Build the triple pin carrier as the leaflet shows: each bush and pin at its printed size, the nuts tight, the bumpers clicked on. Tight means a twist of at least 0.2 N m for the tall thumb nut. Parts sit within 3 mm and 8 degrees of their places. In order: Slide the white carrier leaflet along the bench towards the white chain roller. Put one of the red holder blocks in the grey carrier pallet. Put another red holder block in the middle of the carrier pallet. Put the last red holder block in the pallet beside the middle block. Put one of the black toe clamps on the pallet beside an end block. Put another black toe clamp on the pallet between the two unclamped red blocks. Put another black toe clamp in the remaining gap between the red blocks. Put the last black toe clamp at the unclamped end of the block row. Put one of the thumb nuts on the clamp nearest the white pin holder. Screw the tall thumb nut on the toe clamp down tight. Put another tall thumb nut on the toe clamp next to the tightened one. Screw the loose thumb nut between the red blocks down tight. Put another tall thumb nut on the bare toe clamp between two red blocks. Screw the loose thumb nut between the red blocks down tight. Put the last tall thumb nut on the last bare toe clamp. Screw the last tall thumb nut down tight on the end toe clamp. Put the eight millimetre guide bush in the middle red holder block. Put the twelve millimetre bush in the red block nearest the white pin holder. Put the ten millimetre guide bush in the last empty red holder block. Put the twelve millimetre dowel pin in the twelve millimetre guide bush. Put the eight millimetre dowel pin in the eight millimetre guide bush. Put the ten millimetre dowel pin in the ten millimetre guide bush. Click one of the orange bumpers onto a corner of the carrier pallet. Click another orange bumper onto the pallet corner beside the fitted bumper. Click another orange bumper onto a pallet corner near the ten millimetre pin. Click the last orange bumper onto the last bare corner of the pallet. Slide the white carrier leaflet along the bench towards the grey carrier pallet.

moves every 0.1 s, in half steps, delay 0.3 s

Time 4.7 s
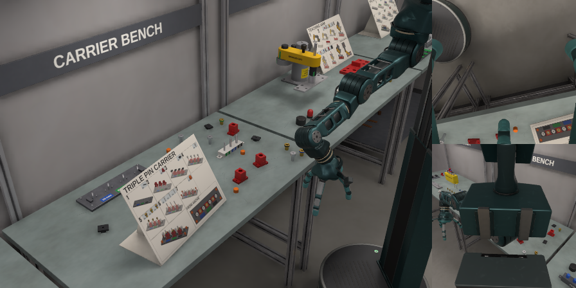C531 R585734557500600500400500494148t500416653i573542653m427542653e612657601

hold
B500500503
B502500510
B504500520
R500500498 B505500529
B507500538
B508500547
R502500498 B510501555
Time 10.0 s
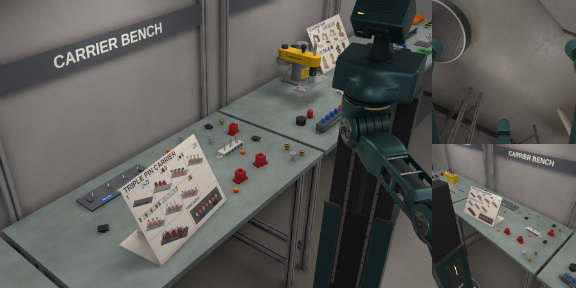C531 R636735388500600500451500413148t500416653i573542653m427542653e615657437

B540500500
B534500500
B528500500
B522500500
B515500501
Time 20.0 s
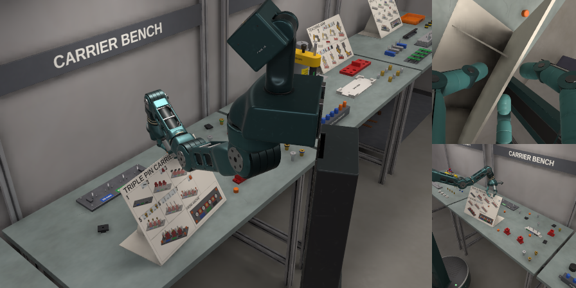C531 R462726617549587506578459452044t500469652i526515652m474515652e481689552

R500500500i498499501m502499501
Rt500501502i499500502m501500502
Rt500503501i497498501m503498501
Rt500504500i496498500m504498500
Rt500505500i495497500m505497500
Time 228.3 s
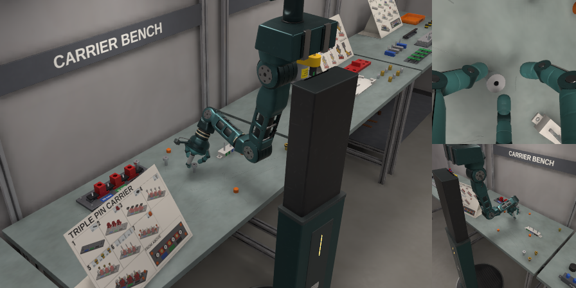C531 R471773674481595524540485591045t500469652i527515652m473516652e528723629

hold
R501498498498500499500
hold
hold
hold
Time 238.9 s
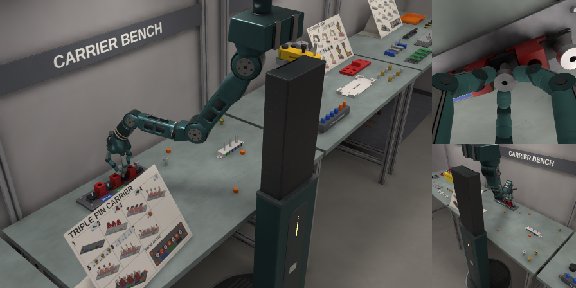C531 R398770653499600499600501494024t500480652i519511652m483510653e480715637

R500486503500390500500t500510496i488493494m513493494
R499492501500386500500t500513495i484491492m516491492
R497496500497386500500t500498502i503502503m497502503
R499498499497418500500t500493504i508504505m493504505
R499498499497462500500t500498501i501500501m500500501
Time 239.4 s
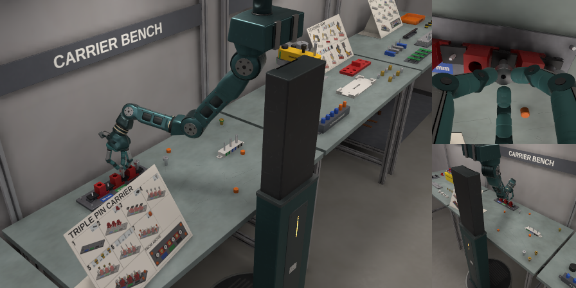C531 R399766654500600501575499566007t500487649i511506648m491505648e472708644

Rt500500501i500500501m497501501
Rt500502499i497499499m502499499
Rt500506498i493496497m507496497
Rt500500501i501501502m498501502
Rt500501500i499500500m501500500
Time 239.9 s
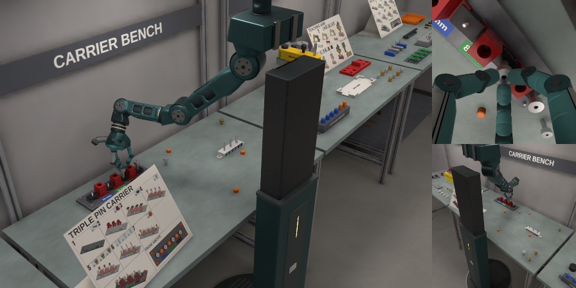C531 R398766653500600499534501594010t500485651i512507651m490506651e466700648

R499502501t500497502i504502503m494503503
Rt500498501
hold
hold
R500508500
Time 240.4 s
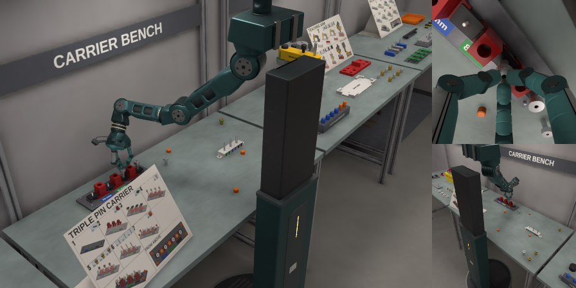C531 R398766653500600499535501594008t500487651i511506651m490506651e466700648

R500516500500508500500
R499516501501548499500
R500520500501590499500
R500520497500610500500
R500518497500614500500m498501502
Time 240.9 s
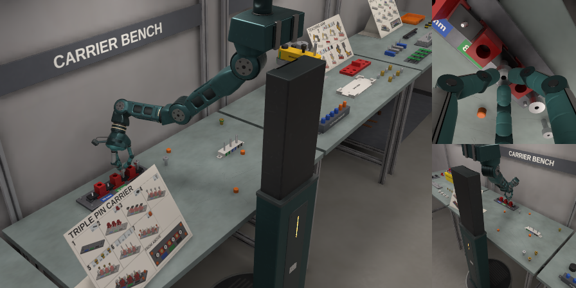C531 R398766654500600499537501593013t500485652i513507653m487507652e466700648

R497514497500612500500
R497510497501600501500
R497504497501528501500
R496498499501442501500m497502503
R499498501500400500500
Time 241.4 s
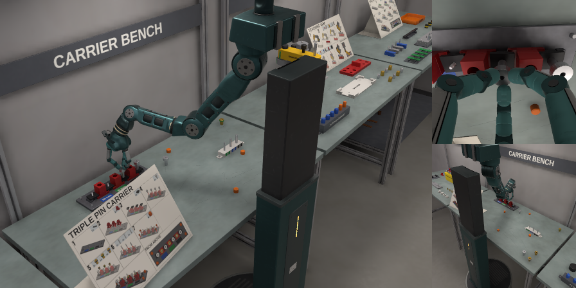C531 R399767654501600499599499513012t500485652i513507653m488507651e479714638

R500500503500388500500
R501506501499386501500
R500510500499394501500m500500499
R500512500499464501500
R500514500499554499500
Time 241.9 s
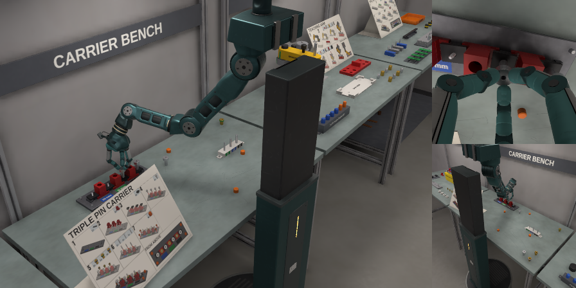C531 R398766654501600500579499561014t500485652i513508653m486508654e474709643

R501516501500602497500
R503514500500614497500t500499501i501500500m502499500
R501512499500614500500
R501508499500608500500t500499501m503498499
R500502500500544500500
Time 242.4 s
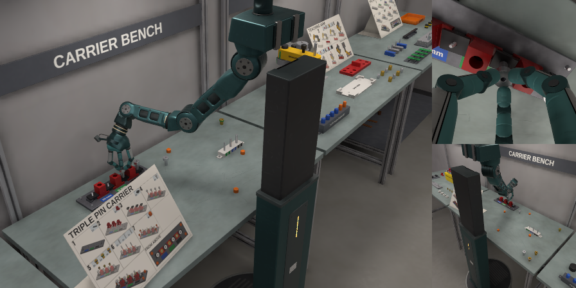C531 R398767654500600500577500564015t500486652i513507653m485509653e473708644

R500496500500458500500t500498501
R500496500500406500500m503498499
R499498501500390500500t500499500m501499500
R497502503500388500500t500500499
R499508501499388501500t500501499m499500500
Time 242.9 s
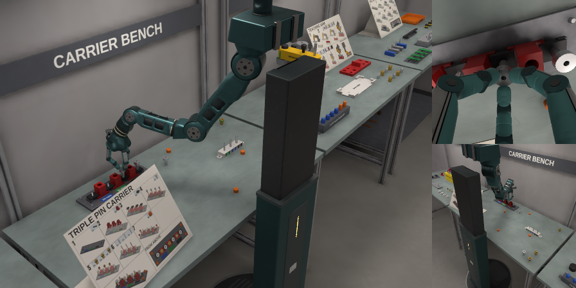C531 R398767653501600500596499530014t500484653i514508653m487507652e477712641

R499512501499446501500
R499516501500538500500
R500516500499596499500
R500516500499612499500
R500514500501614499500m501500501
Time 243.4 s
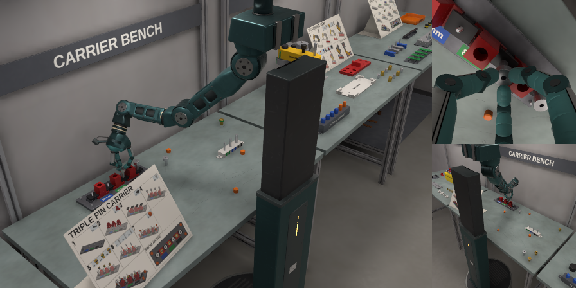C531 R398767653500600500547500588015t500484652i514508652m486508652e468703647

R499510499503612500500
R499504499501562501500
R497498500500476503500
R499496501500414500500t500501501i499499500m500500501
R499496501500392500500
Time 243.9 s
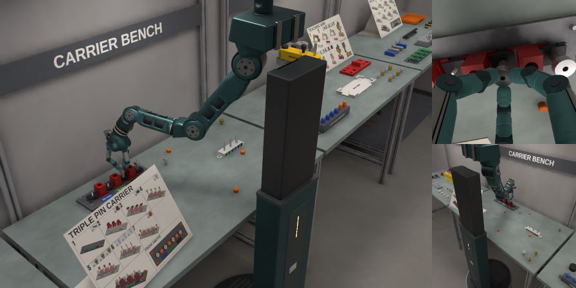C531 R398767654501600500599499511015t500484652i514508653m487508652e478713639

R499500501500388503500
R499508501499386501500
R499512501499430501500
R499516501500520500500t500499500
R500518503501588499500t500499500m501500500
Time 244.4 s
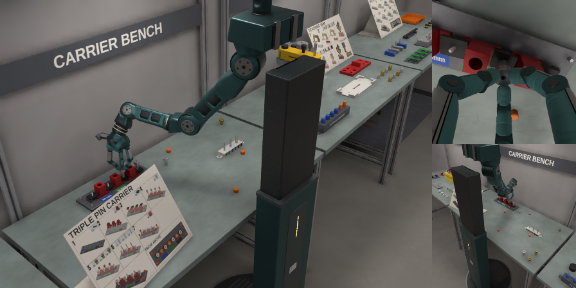C531 R398767653500600500571500571013t500485653i513507653m487508653e473708644

R501518501500612497500t500499499i501500500
R500516500500614500500t500499499
R500512500501612499500
R500506500500576500500t500499500
R500500500501492501500
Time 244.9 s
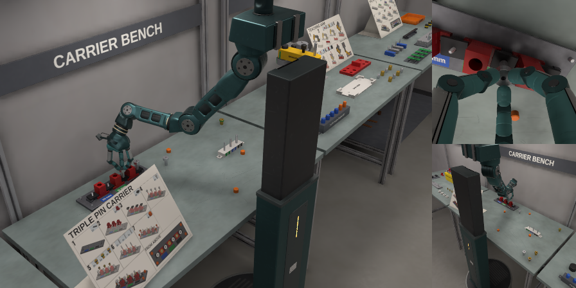C531 R398767654501600499590500544014t500485652i513507652m486508652e477712641

R499496501501424501500
R497496503501396501500t500500501
R499500501500388503500
R499506501499386501500t500501500
R499510501499416501500
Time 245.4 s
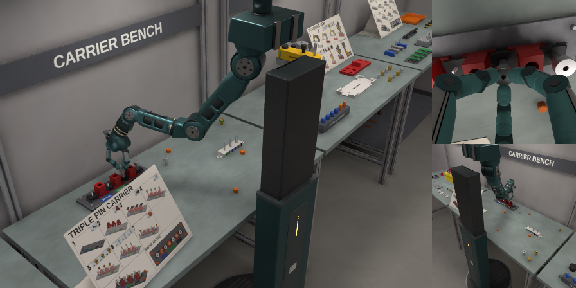C531 R398767654501600500591499541014t500484652i513508652m487508653e476711642

R499514501500502500500
R499518501501578499500
R500518500500610500500
R500516500500614500500
R500512500501612499500
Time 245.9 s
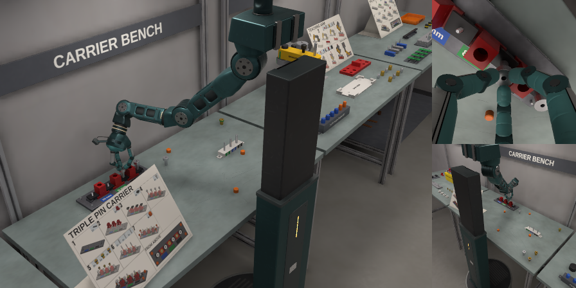C531 R398767654500600500553500585014t500485652i513508652m486508652e469704646

R497506500500590500500m500500501
R499502501501510501500
R499496501501432501500
R499496501501398501500t500500501
R497498503500390503500
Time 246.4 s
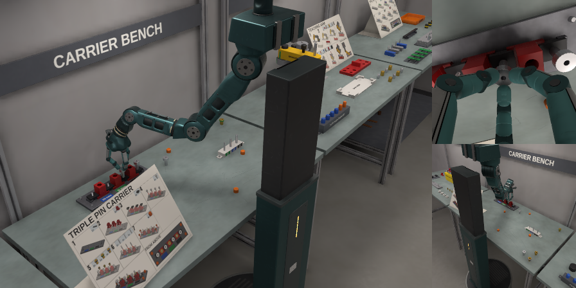C531 R398767653501600499600499505014t500485652i514508653m487507652e479714639

R497506503499388501500
R499510501499402501500
R499514501500482500500t500500499
R499518501501568499500
R500518500501606499500
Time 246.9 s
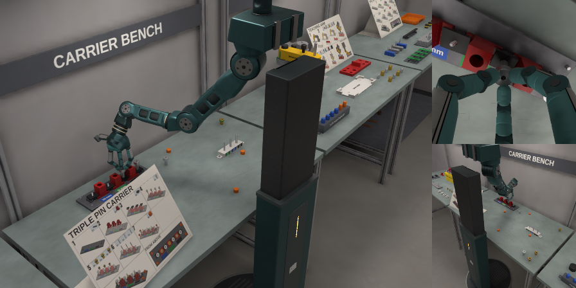C531 R398767653500600500561500579014t500485653i514508653m486508653e471706645

R500516500500614500500
R500514500500614500500
R497510500501606501500
R497508500501570501500
hold
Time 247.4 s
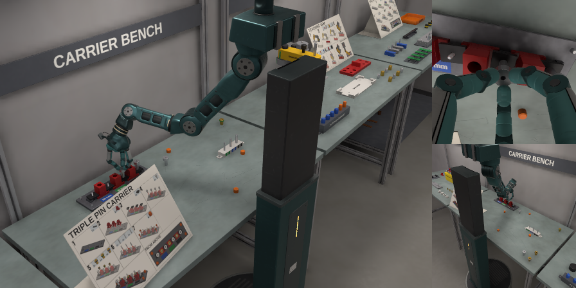C531 R398767654501600499590500543014t500484652i514508652m487508652e476711642

hold
Ri499499500
R497508500503498500500
R497502500503462500500
R499498501501418501500
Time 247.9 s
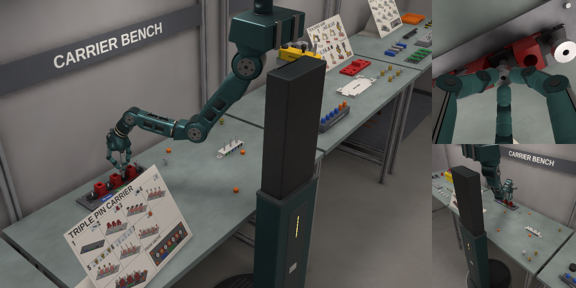C531 R398767653500600499600500493014t500484652i514508653m487507652e479714637

R497496503499394501500t500501501m499501501
R497498503499388501500
R497504503500388503500m500500499
R499510501499394501500t500499500
R500514500500464500500
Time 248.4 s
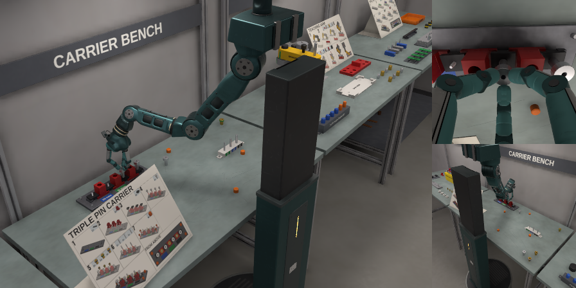C531 R398767653501600500590499543014t500485652i513508653m487508653e477712641

R500516500500554500500i501500500
R501518501500602500500
R501516499500614497500m502499500
R500514500500612497500m502499501
R500510500500608500500t500498501
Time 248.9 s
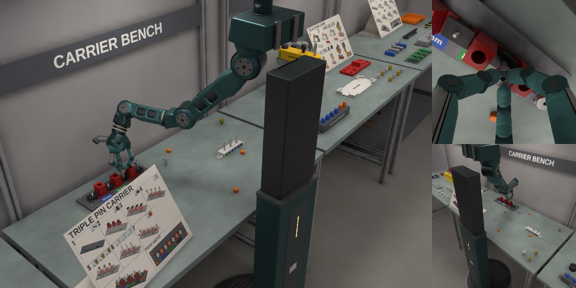C531 R398767654500600500562500579013t500486652i513507652m486508652e471706645

R499504499501550501500
R499500499501464501500
R499498501501410501500
R497498503501392501500t500499500
R497502503500388503500
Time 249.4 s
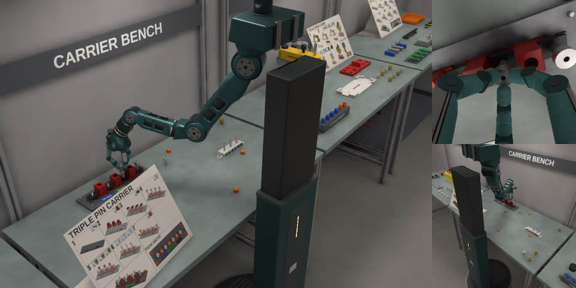C531 R398767653500600499600500505014t500485652i513508652m487507653e479714638

R497508503499386501500m499500500
R499512501499438501500t500501500
R499516501500530500500
R500518503501592499500
R500518500501612499500
